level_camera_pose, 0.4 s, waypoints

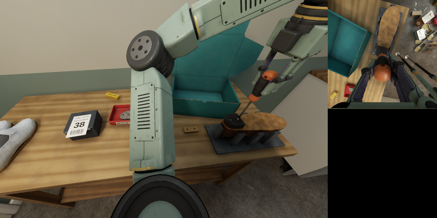R 290 194 289, 3 100 3, 34 2 -94, 31. Base. Head -4 46. Camera 500, 0 72 69, 100 0 0
R573548322503600503534502406031 B500500500 E500500

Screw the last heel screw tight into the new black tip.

R572549322502600503443503418022 E499499
